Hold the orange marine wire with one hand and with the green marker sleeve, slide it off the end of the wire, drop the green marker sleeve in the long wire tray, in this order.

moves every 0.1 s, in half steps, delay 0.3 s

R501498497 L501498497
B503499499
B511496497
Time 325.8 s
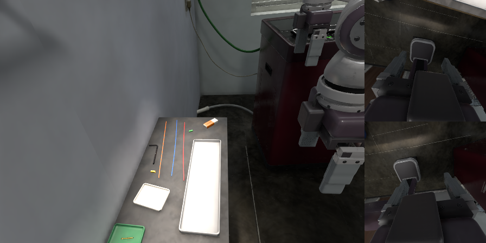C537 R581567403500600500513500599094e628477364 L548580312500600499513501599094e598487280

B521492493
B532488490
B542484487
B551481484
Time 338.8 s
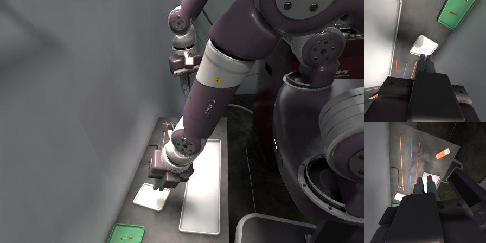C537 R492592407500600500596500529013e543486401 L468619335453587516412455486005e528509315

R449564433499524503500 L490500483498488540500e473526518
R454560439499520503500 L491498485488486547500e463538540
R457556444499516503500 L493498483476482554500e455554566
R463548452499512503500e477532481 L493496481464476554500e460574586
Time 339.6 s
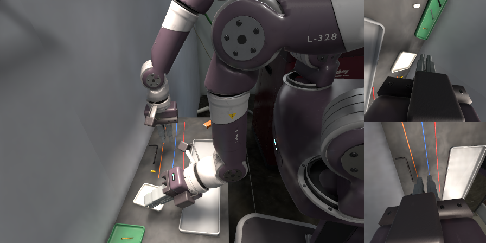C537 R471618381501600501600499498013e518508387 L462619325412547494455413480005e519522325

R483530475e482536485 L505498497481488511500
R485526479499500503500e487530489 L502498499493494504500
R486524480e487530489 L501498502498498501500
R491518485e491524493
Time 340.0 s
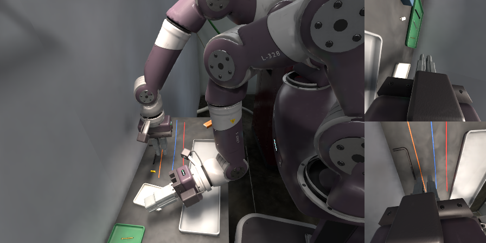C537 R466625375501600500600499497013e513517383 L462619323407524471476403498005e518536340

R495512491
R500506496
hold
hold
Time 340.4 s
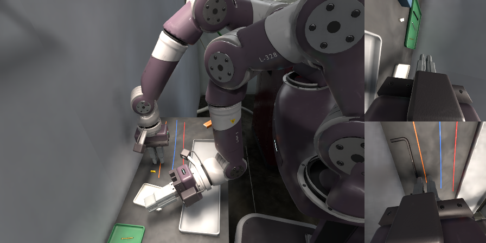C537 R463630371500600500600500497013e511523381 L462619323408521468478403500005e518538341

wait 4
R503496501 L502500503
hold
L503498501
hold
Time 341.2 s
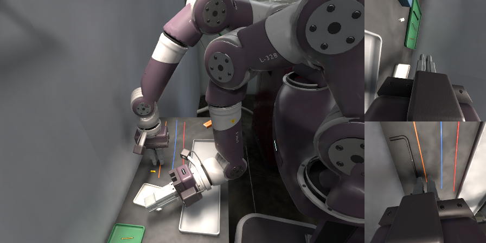C537 R463631371500600500600500497013e510524380 L462619323408521468478403500005e518538341

hold
R504502502
R503506505500498500500
R503508505
R503506505500498500500
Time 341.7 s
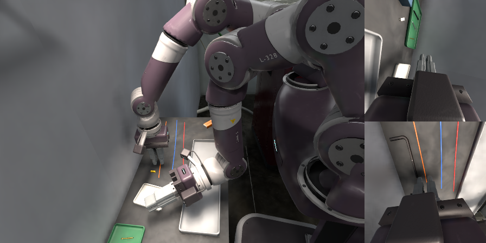C537 R463630371500600500600500497013e510523380 L462619323408521468478403500005e518538341

R505506504500498500500
R505506504
R504506502500498500500
R503506501
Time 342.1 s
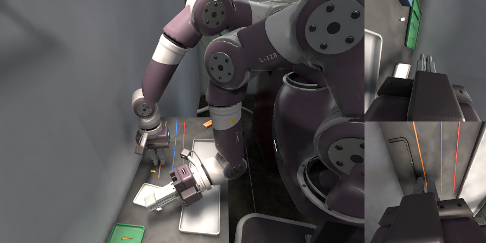C537 R463632372500600500600500498013e510524381 L462619323408521468478403500005e518538341

R502506499
R502508499
R503508501
R503506501
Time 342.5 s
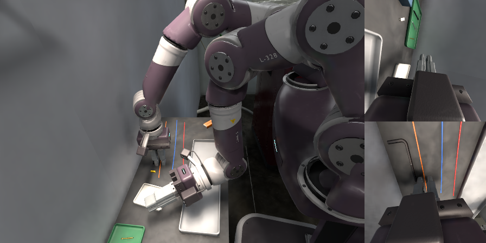C537 R464634372501600500600499499013e510525381 L462619323408521468478403500005e518538341

R503498501
hold
hold
hold
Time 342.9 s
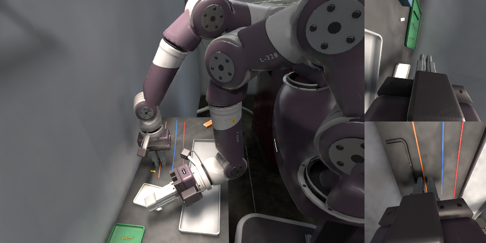C537 R464635372500600500600500499013e509526381 L462619323408521468478403500005e518538341

hold
hold
R500498500500500500496
hold
R501498502501500502496
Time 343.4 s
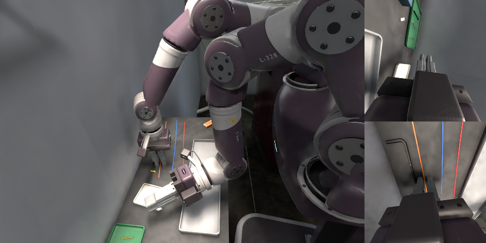C537 R464635372501600500600499499013e509526381 L462619323408521468478403500005e518538341

R503498501499500503497
hold
R503498501500500500497
hold
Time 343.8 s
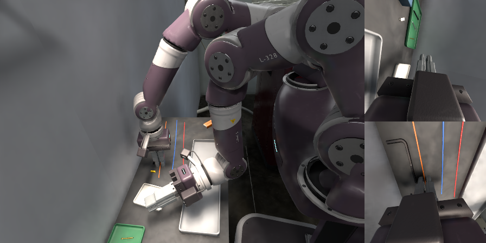C537 R464635372500600500600500499002e509526381 L462619323408521468478403500005e518538341

hold
L502498503
R502492499 L504498514
R502480499500500500504 L506498529
R501460502 L508500549500498500500
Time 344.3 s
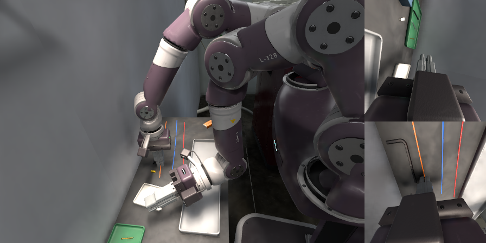C537 R464635372500600500600500499001e509526381 L462619323408521468478403500005e518538341

R501446502 L509500567
R501438502 L508500577500498500500
R502440499 L508500577
R502456499 L505500564
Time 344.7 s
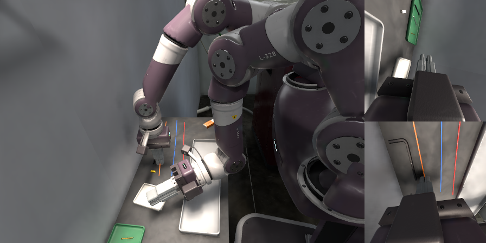C537 R464631372500600500600500499002e511523381 L463619329408521468478403500005e520538345

R502472499 L503498549
L502498534
L500498523
L501498513
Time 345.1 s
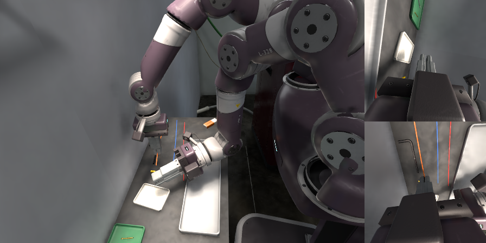C537 R464620372500600500600500499002e514516382 L464619344408521466478402500005e525540353

hold
hold
hold
L504498502
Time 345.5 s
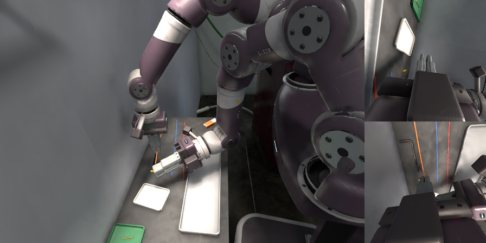C537 R464618372500600500600500499002e515515382 L464619349408521467478403500005e527540355

L503498505
L503498505
L503500505
hold
L502498503
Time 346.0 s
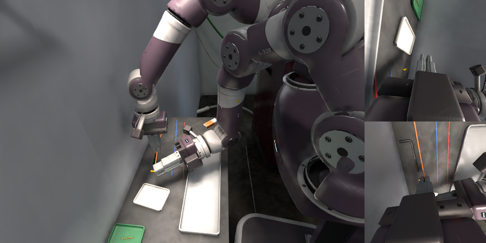C537 R464618372500600500600500499002e515515382 L464619350408521467478403500005e527540356

hold
L501498502
hold
hold
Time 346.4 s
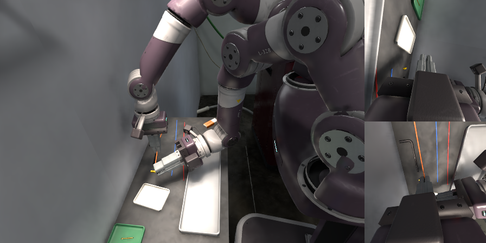C537 R464618372500600500600500499002e515515382 L464619351408521467478403500005e527540356

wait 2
L500498500
L501498502
L500498504
L501498506
L502498508
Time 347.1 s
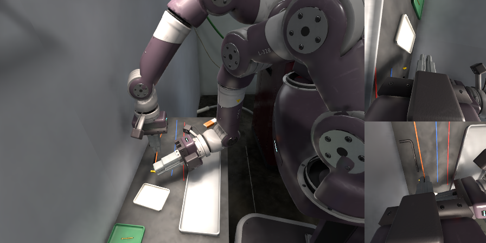C537 R464618372500600500600500499002e515515382 L464619351408521467478403500005e527540356

L504498507
L501498506
hold
hold
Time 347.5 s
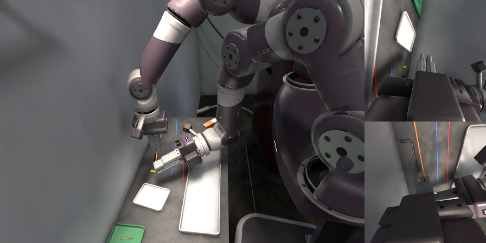C537 R464618372500600500600500499002e515515382 L464619353408521467478403500005e527540357

hold
L503498505
L502498511
L503498517
L502498520
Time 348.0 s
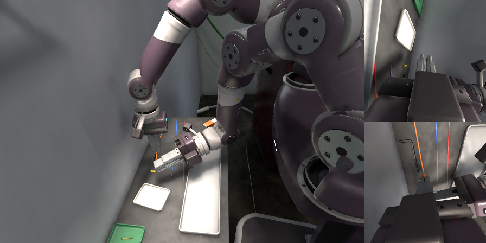C537 R464618372500600500600500499002e515515382 L464619353408521467478403500005e528541357

L502498520
L502498520
L501498518
L501498513
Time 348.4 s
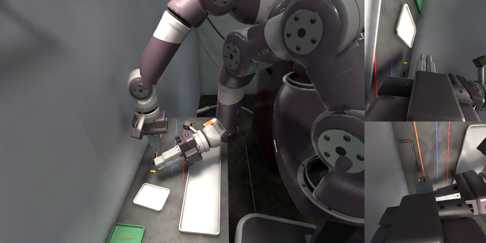C537 R464618372500600500600500499002e515515382 L464619357408521467478402500005e528541358

L502500508
hold
L502498499
hold
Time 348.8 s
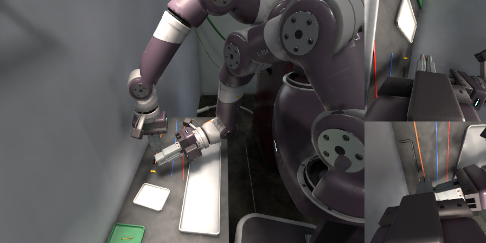C537 R464618372500600500600500499002e515515382 L464619360408521467478402500005e529542360

hold
L501498495
L502498487500498500500
L502498480
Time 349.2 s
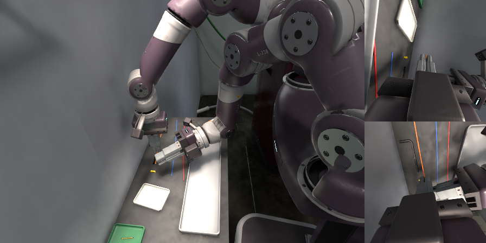C537 R464618372500600500600500499002e515515382 L464619361408521467478403500005e529542360

L501498474
L501498469
L500498465
L501498462
